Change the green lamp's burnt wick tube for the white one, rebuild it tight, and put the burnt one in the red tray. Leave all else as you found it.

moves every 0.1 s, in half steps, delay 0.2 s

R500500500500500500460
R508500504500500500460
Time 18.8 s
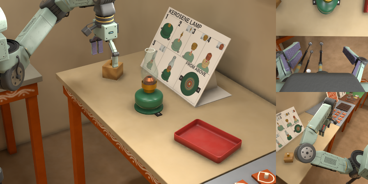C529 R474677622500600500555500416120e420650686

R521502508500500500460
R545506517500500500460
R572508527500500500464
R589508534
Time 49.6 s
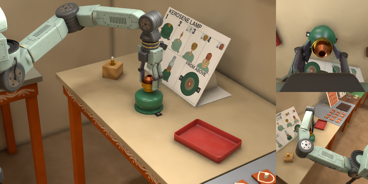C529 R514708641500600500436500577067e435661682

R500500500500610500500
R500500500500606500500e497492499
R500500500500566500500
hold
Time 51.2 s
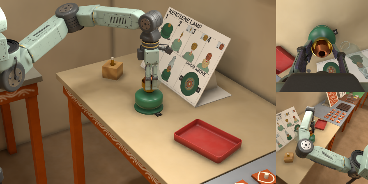C529 R514708641500600500472500596058e434659682

R500500500500392500500
R500500500500396500500e499490496
R500500500500396500500e503504501
R500500500500396500500
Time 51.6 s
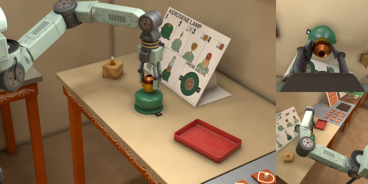C529 R514708641500600500418500557058e433654681

R500502500500394500500
R500500500500398500500
R502498499500424500500
R502496499500448500500e500502500
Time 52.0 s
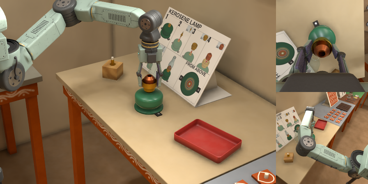C529 R514708641500600500403500474058e433652680

R500496500500476500500
R500498500500492500500
hold
hold
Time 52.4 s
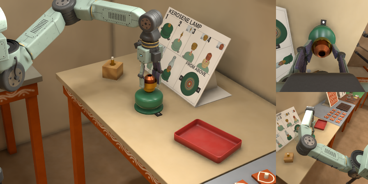C529 R514707641500600500422500438058e432651680

R500486500500500500490
R500468500
R498448501500506500500
R492438502500512500500
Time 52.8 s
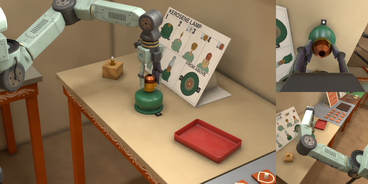C529 R514707641500600500422500437058e432650679

R473452507500518500500
R452474514500526500500
R428494519500536500500
R411508523498544501500
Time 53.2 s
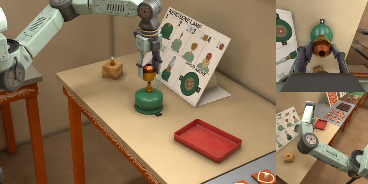C529 R513697641500600500419500442058e430646679

R403520525499548503500e420528551
R405532525499550503500
R423558521501550502500
R442582515501550502500
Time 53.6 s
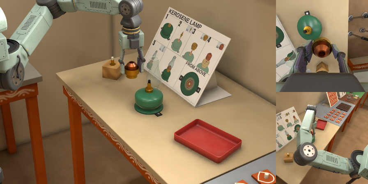C529 R494697646501600500404501471058e414648688

R467598509499548503500
R489600504499544503500
R497584499500528500500
R499564498
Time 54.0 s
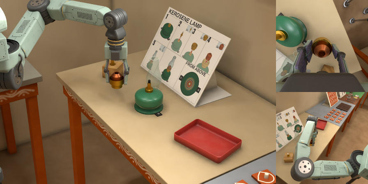C529 R482712650500600500400500506058e404659696

R498540501
R500524500500500500500e501518504
R500510500
hold
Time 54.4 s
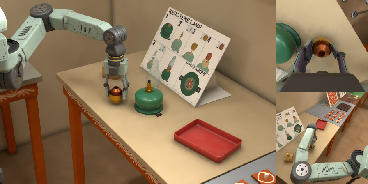C529 R481726650500600500402500519058e405666698

hold
R500502500500500500515
hold
hold
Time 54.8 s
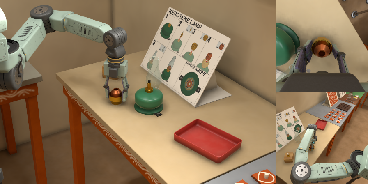C529 R481728650500600500402500519058e405668698

hold
hold
hold
hold
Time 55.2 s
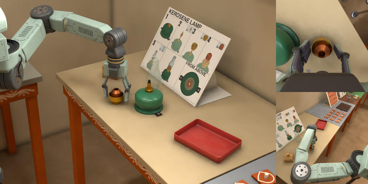C529 R481728650500600500402500519073e405668698

hold
R500486500
R500468500500504500500
R504442499500516500500
R512424498500532500500
R529416493500548500500
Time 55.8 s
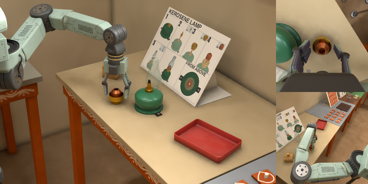C529 R481724650500600500402500521073e405666698

R550424486500560500500
R572440481500566500500
R585458477500566500500
R589468477500564500500
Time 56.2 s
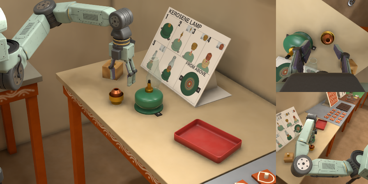C529 R487709648500600500413500550073e411661694

R587476478502562499500
R575492480502556499500
R562510484501546497500
R537532492499532498500
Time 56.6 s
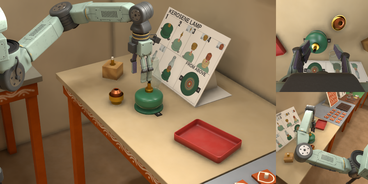C529 R507701643499600500450500586073e428660686

R518544496499518498500
R504540499502508499500e504524505
R500524500e500520506
R500512500499500498500e499510504
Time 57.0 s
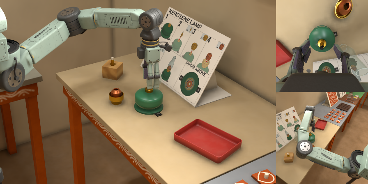C529 R514707641499600500468500595073e436664682

hold
hold
hold
R500498500500500500460
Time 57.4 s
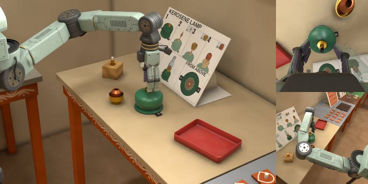C529 R514710641500600500469500595073e436666683

R500500500500500500460
R500500500500500500460
R500500500500500500460
R500500500500500500460
R500500500500500500460
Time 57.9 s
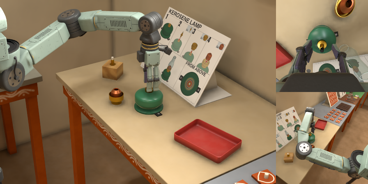C529 R514710641500600500469500595057e436666683

R500500500500500500460
hold
hold
hold
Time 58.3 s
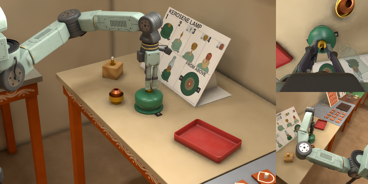C529 R514710641500600500469500595022e436666683

hold
hold
hold
hold
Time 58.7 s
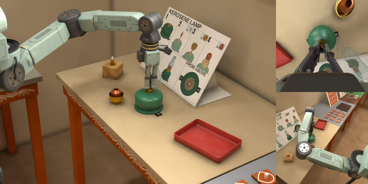C529 R514710641500600500469500595012e436666683

R500484500
R500466500
R500440500
R501430497
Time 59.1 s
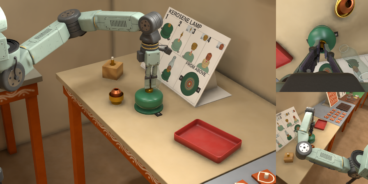C529 R514709641500600500469500595011e436666683

R510438486
R520460470501500497500
R538484448506500487500
R551502431509500476500
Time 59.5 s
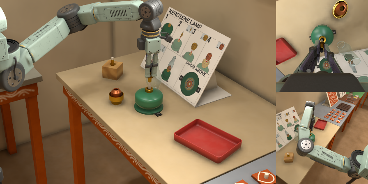C529 R515696640500600499469501595011e437659680

R561510417510500467500
R566510411510500461500
R568510411512500460500e532498464
R567510409512500458500e540500455
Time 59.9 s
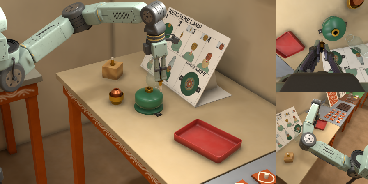C529 R523694629511599504469499595011e444656673

R568510406514500458500
R569510408514500458500
R567508409512502458500
R567510409512502458500
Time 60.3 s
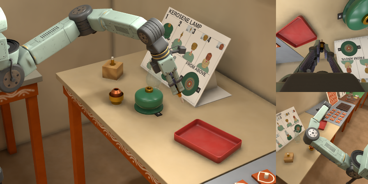C529 R537696610539591513468500595011e452655663

R565518409512500458500
R563532414512500460500
R547554436510502467500
R527572460508502474500
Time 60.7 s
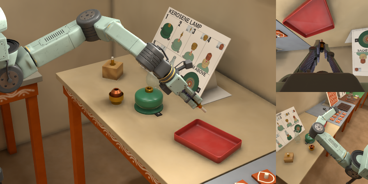C529 R552698591563575521468500595011e461655649

R513566481
R504544494
R500520500
R498508501
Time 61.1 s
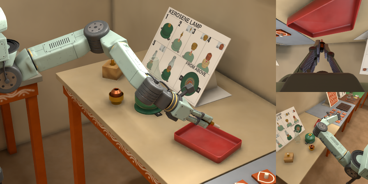C529 R560712579577558526468500595011e467663640

hold
hold
R500512500
R500526500
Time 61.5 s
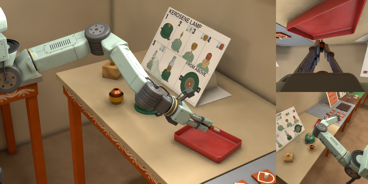C529 R560714579577558525469500595011e467664640

R500538500499500498500
R500544500
R500538500
R500522500
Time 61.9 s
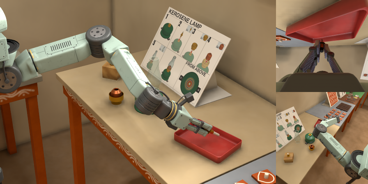C529 R560720579578558525469500595011e468666640

R500508500
R500502500
hold
hold
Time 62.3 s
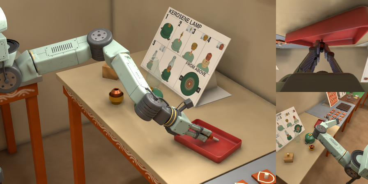C529 R560724578578557525469500595011e469669640

R500500500500500500519
hold
hold
hold
hold
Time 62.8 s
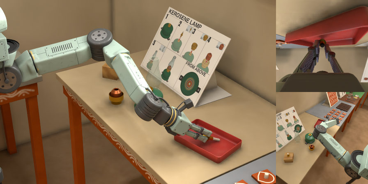C529 R560724578578557525469500595020e469669640

hold
hold
hold
hold
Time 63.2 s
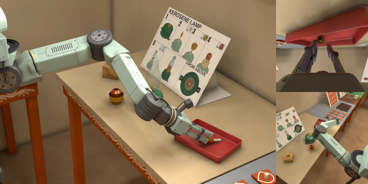C529 R560724578578557525469500595031e469670640

R500486500500500500510
R500466500
R497436505501500502500
R492418513499500504500
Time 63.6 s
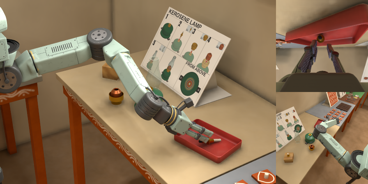C529 R560722578578557525469500595033e469669640

R476416535498500507500
R460432559495500512500
R448456580495500516500
R443476588494500521500e452498585
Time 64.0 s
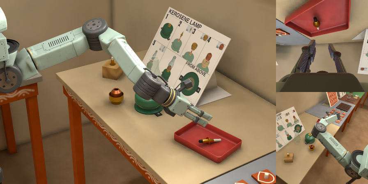C529 R557706583576560525469500595041e465661644

R441488589494500521500e450512586
R441490591492498521500
R439488591492498521500
R439488591494500521500
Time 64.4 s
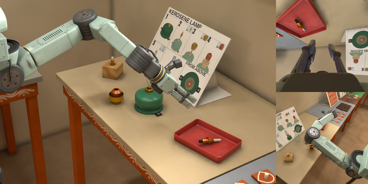C529 R545701602567571521469500595041e455659661

R440490593495500523500
R438490594493500523500
R439492591492498521500
R439496591492498521500
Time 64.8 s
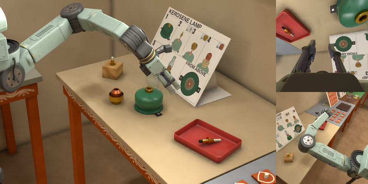C529 R533698619557580518469500595041e441658676

R438498594493500523500
R438500594495500523500
R438504594494500521500
R438506594492500521500
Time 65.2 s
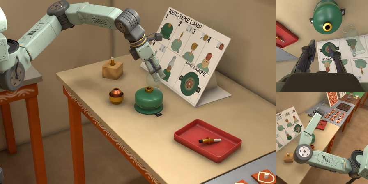C529 R519697641542590513469500595041e426659687

R438508594493498523500
R438508594493498523500e441500519
R439508591494500521500e444500516
R437508592494500521500e454510515
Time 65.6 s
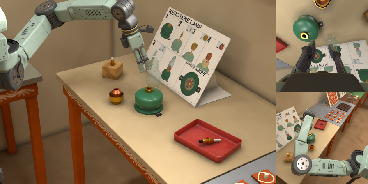C529 R506698660528596509469500595041e412662694

R438510594493500523500e460514513
R438508594492500521500
R439508591494500521500e459494505
R437508592496498520500e461488502
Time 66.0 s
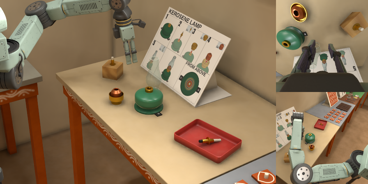C529 R494699677515599504469501595041e401663698

R441506589497498516500e461476498
R446508581499500509500e454474496
R458514564e464488499
R471520547501500502500
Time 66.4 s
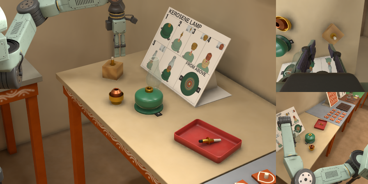C529 R481701696502600500469501595041e392661698

R485524526
R493520511
R499510503
R500504500
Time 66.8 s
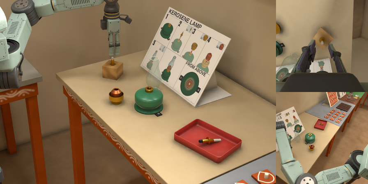C529 R474705707500600499469500595041e386661699

hold
hold
R499512498
R499526498
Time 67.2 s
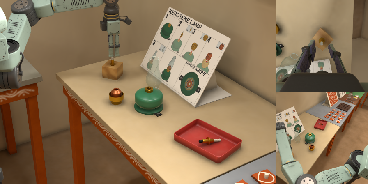C529 R474706707500600500469500595041e386662699

R499540498
R500546500
R500538500
R500526500
